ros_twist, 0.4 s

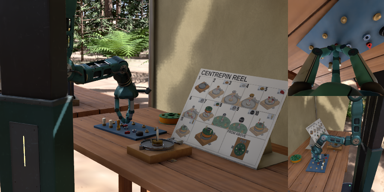R 356 -83 43, 0 0 -100, -100 -1 0, 0, tips 0 -8 153, 6 4 154, -6 4 154. Base. Camera -1225 -934 477, 88 43 -18, 44 -90 1

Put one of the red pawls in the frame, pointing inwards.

twist: {linear: {x: 0.000, y: 0.000, z: -0.025}, angular: {x: 0.00, y: 0.00, z: 0.00}}
gripper: {position: 0.000}
thumb: {thumb_x: 0.000, thumb_y: 0.000, thumb_z: 0.000}
index: {index_x: 0.003, index_y: 0.001, index_z: -0.001}
middle: {middle_x: -0.004, middle_y: -0.001, middle_z: -0.001}
cmd_vel: {linear: {x: 0.000, y: 0.000}, angular: {z: 0.000}}
